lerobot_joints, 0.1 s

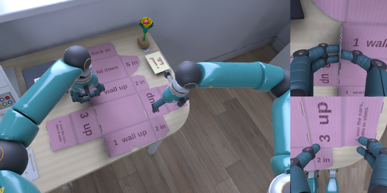R joints 100 69 -61 118 -96 91 -19, 488 -172 44, 10 0 -100, 2 -100 0, 78, tips 0 -48 145, 12 48 147, -12 47 146. L joints 113 41 -72 67 -93 89 -41, 628 82 23, 0 -1 -100, -4 -100 1, 0, tips 0 11 129, 12 -5 130, -12 -5 130. Torso joints 320. Base. Camera 238 109 746, 39 -27 -88, -40 -91 11
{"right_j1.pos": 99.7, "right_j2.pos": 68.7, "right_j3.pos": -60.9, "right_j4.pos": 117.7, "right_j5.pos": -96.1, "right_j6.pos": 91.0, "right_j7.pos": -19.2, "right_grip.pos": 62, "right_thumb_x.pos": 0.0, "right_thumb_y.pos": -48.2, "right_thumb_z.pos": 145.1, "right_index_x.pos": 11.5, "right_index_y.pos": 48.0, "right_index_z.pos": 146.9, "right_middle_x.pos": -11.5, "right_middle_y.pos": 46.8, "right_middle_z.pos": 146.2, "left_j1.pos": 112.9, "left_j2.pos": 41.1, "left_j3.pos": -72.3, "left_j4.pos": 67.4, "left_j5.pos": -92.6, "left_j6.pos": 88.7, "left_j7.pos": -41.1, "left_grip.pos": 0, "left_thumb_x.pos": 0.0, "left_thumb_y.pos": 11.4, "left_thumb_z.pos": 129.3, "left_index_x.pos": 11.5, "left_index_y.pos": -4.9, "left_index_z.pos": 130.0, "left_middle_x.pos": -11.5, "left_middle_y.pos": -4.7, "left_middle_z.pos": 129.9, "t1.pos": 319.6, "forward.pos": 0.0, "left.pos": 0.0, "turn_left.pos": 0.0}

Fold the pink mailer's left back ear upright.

{"right_j1.pos": 98.4, "right_j2.pos": 65.9, "right_j3.pos": -61.0, "right_j4.pos": 121.3, "right_j5.pos": -94.5, "right_j6.pos": 91.0, "right_j7.pos": -12.2, "right_grip.pos": 51, "right_thumb_x.pos": 0.0, "right_thumb_y.pos": -43.0, "right_thumb_z.pos": 142.6, "right_index_x.pos": 11.5, "right_index_y.pos": 36.7, "right_index_z.pos": 136.9, "right_middle_x.pos": -11.5, "right_middle_y.pos": 34.0, "right_middle_z.pos": 134.1, "left_j1.pos": 113.1, "left_j2.pos": 41.2, "left_j3.pos": -72.2, "left_j4.pos": 67.5, "left_j5.pos": -92.6, "left_j6.pos": 88.9, "left_j7.pos": -41.1, "left_grip.pos": 3, "left_thumb_x.pos": 0.0, "left_thumb_y.pos": 14.3, "left_thumb_z.pos": 129.2, "left_index_x.pos": 11.5, "left_index_y.pos": -8.5, "left_index_z.pos": 130.0, "left_middle_x.pos": -11.5, "left_middle_y.pos": -8.2, "left_middle_z.pos": 129.9, "t1.pos": 319.6, "forward.pos": 0.2, "left.pos": 0.0, "turn_left.pos": 0.0}
